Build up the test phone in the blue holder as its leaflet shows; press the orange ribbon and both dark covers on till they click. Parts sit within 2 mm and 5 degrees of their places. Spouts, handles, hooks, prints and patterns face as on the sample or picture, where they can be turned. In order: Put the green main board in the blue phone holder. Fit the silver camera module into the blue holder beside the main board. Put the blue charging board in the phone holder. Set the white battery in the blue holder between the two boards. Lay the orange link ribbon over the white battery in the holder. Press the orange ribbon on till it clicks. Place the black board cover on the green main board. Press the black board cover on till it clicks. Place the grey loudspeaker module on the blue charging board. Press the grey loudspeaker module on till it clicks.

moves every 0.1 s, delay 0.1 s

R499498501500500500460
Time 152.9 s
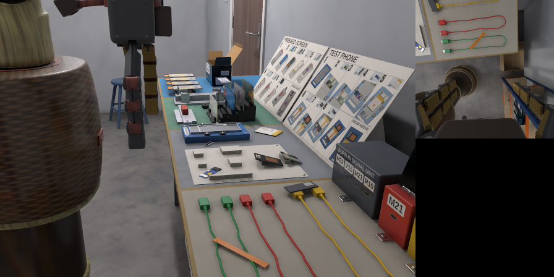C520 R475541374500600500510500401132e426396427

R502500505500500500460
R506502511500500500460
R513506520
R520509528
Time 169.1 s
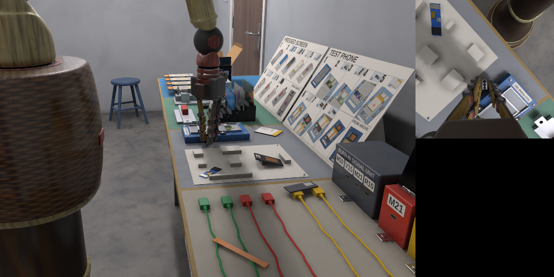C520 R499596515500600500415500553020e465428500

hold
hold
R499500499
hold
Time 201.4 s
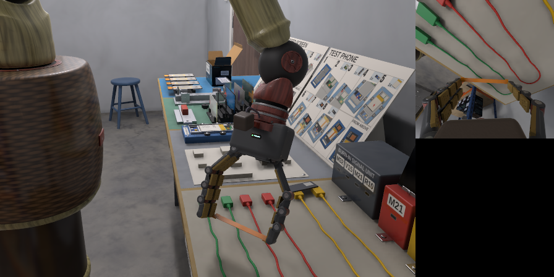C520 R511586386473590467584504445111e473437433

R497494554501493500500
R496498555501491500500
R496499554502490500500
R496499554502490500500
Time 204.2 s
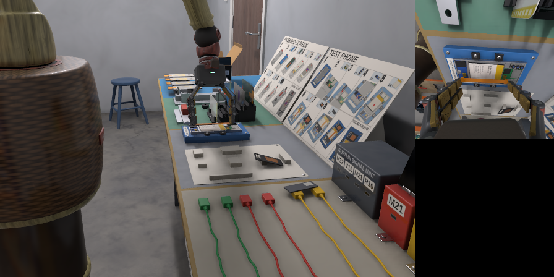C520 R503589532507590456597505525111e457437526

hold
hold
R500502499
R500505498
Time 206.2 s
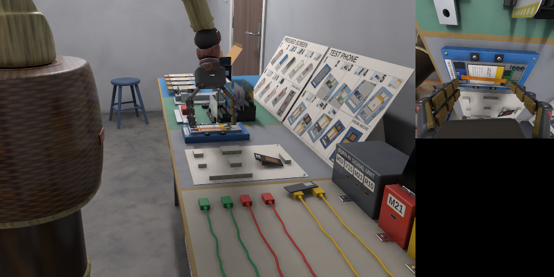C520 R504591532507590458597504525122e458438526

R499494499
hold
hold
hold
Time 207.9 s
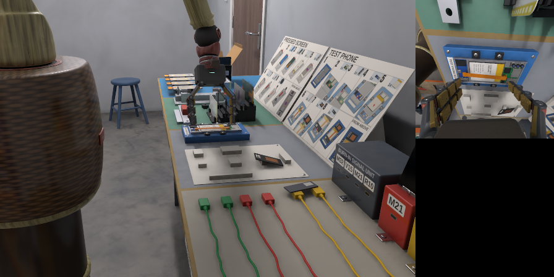C520 R503589531507590457597504525110e457436526

hold
hold
hold
R499502500500499500500
R499506501500498501500
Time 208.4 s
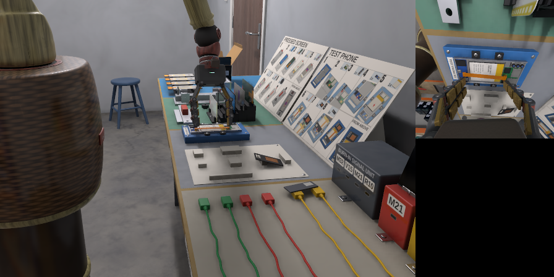C520 R503589531507590457597504525095e457436526

R499508501499498501500
R500508501500498501500
R499512500
R499515500
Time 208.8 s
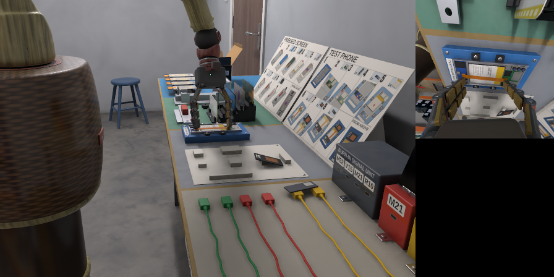C520 R504591532507590457596506527096e458439527

hold
hold
hold
R498509500
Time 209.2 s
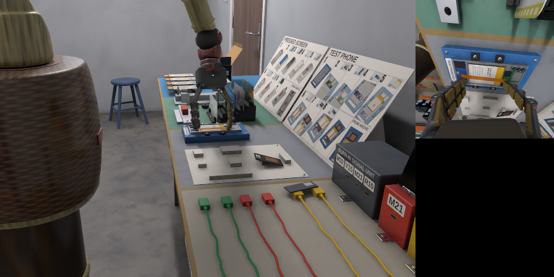C520 R504591532506590457596507527098e459440527

R498502501
R498494501
R498486500
R497482498
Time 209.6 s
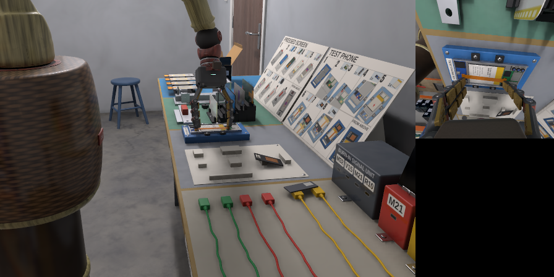C520 R504590532506590457596506527094e458439527

R497483496
R498490497
hold
hold
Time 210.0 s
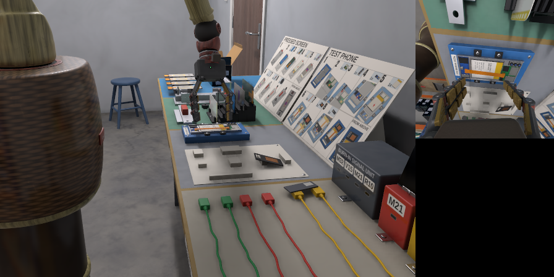C520 R503585532507590458596506528094e456433525

R500506500
R499512499
R499514498
R500511499
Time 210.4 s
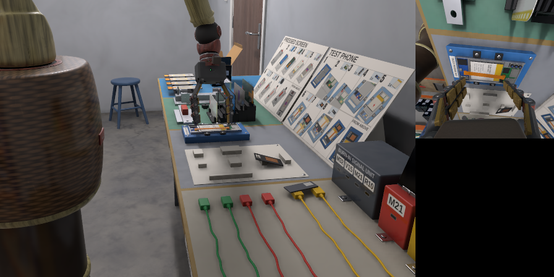C520 R503588532506590457596506527095e457436526

R499506499
hold
R498502499500499500497
R499502499500498500496
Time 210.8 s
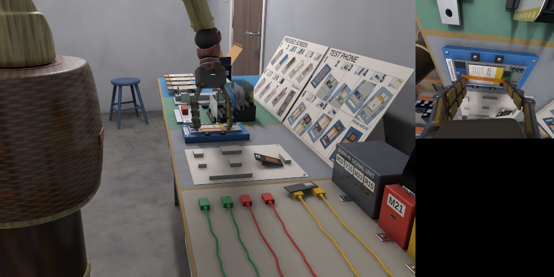C520 R504591532507590457596506528095e458438527

R499501499500497500509
R499501499500496500500
R498502499500496500500
R498502499500496500500
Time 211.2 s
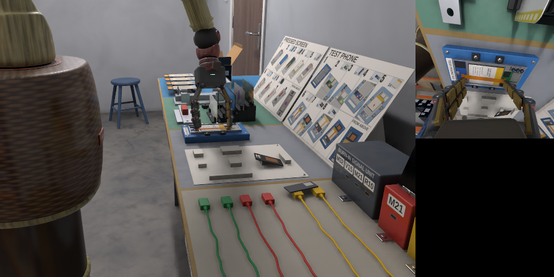C520 R504591532508590457595506530094e457438527

R498502498
hold
hold
hold
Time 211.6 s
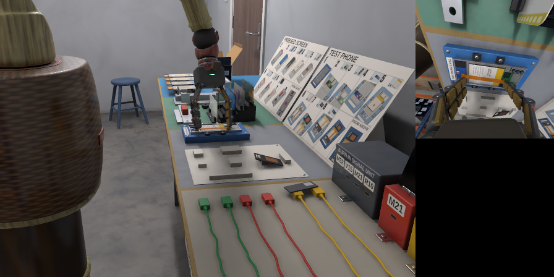C520 R504591532510590457594505533094e457438527

hold
R498498498500499501510
R498494498
R499491499
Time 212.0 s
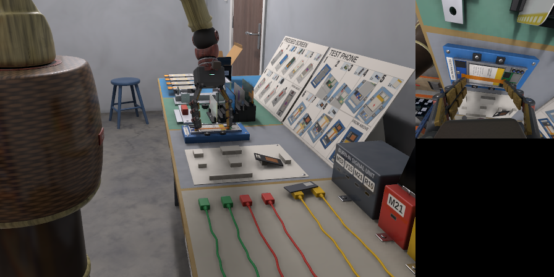C520 R504591532509590458594506533094e457438527

R499489499
R499492499
hold
hold
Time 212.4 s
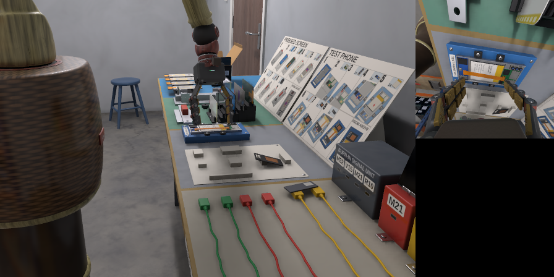C520 R504588532509590458594506534101e456435526

hold
hold
hold
R501493496500500499460
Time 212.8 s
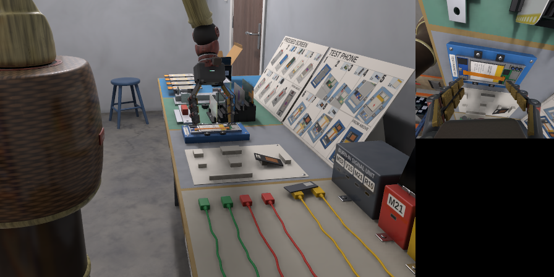C520 R504588532509590458594506534105e456435526

R505487491501501499460
R512486482503507498460
R519489473504514497500
R520494471506522495500
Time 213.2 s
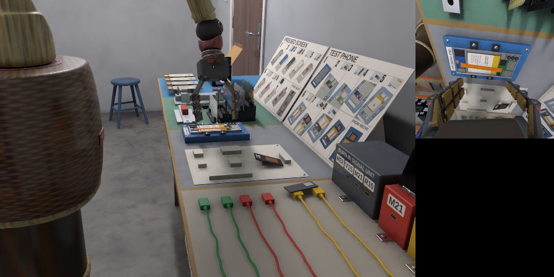C520 R508584527508591459596503527105e457432522

R520496473507527494460
R518497475507530494500
R517497476507531495500
R516498476507531496500
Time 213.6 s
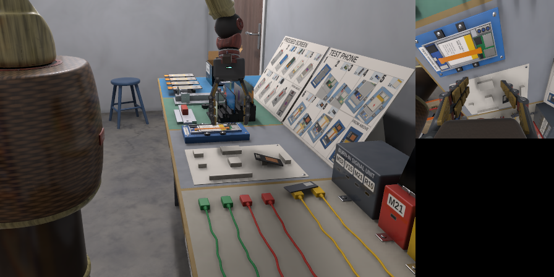C520 R516583516500594467599495486077e463430511

R516499475506531496500
R517499475505531497500
R517498475504531498500
R517498476503531499500
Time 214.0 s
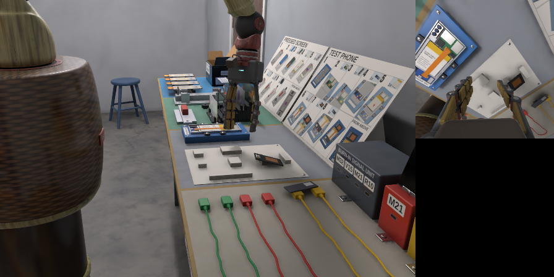C520 R524583506491597478581494442064e470431500

R517498476503531499500
R517499476502531500500
R516499475502532501500
R517499475501532502500
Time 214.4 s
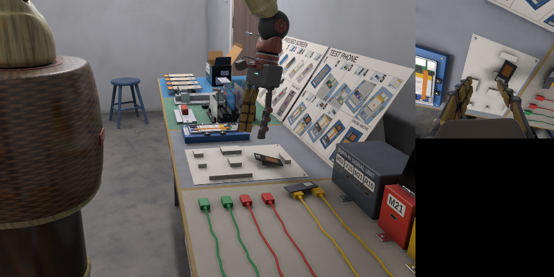C520 R532583495483598488546497411064e476434490

R517501474500530503500
R518504474500526503500
R517506475500520503500
R512508482500512501500
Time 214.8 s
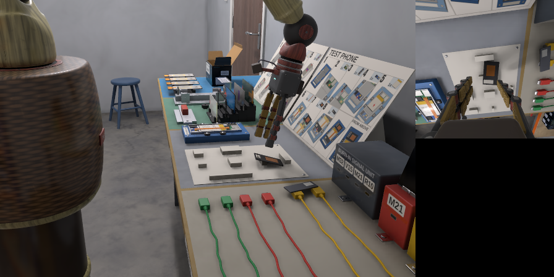C520 R540585485475597497505498400064e483441480

R506510490499505500500
R501506496
hold
hold
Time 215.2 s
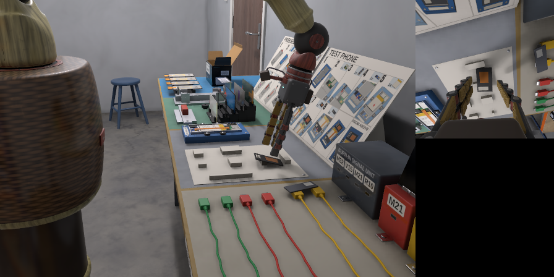C520 R543588481474597498497498400064e486446476

hold
R498503500500500499500
R496508500499500499500
R495512500498499499500
